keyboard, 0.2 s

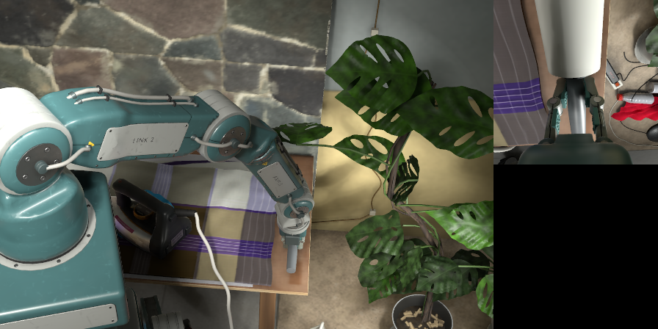R 114 1409 1178, 5 98 21, 99 -3 -10, 17. Camera 1762, 1 70 71, 100 -1 0

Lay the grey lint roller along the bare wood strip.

> x17
